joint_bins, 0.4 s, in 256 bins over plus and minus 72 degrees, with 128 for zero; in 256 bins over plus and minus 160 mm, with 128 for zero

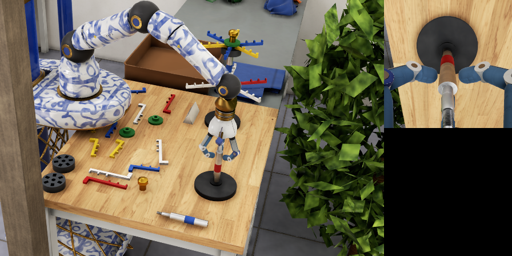R joints 19 51 4 70 -4 60 -170, 613 -167 127, -1 -1 -100, -91 41 1, 31, tips 0 -23 133, 20 12 133, -20 12 133. Torso joints 587. Base. Camera 830 -1543 1132, -18 82 -55, 96 27 7

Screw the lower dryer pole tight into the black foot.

131 128 133 128 124 128 138 28 128 130 128 124 125 128 133 125 128 128 128 128 128
